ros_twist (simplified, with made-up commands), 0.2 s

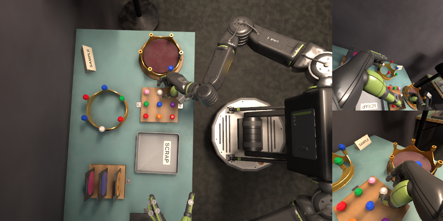R 587 -175 70, 56 24 -79, 41 -91 1, 22, tips 15 21 124, 15 73 126, 6 43 74, -10 41 66, -21 39 59. L 549 192 324, 7 -95 -29, -100 -7 -1, 96, tips 15 12 123, 21 -106 124, 4 -106 125, -13 -107 122, -28 -104 102. Camera 568 6 1053, 0 -10 -100, -100 -1 0

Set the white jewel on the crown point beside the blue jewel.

right_twist: {linear: {x: 0.020, y: 0.008, z: -0.047}, angular: {x: 0.00, y: 0.00, z: 0.00}}
right_gripper: {position: 0.022}
right_thumb: {thumb_x: 0.000, thumb_y: 0.000, thumb_z: 0.000}
right_index: {index_x: 0.000, index_y: 0.000, index_z: 0.000}
right_middle: {middle_x: 0.000, middle_y: 0.000, middle_z: 0.000}
right_ring: {ring_x: 0.000, ring_y: 0.000, ring_z: 0.000}
right_little: {little_x: 0.000, little_y: 0.000, little_z: 0.000}
left_twist: {linear: {x: 0.000, y: 0.000, z: 0.000}, angular: {x: 0.00, y: 0.00, z: 0.00}}
left_gripper: {position: 0.096}
left_thumb: {thumb_x: 0.000, thumb_y: 0.000, thumb_z: 0.000}
left_index: {index_x: 0.000, index_y: 0.000, index_z: 0.000}
left_middle: {middle_x: 0.000, middle_y: 0.000, middle_z: 0.000}
left_ring: {ring_x: 0.000, ring_y: 0.000, ring_z: 0.000}
left_little: {little_x: 0.000, little_y: 0.000, little_z: 0.000}
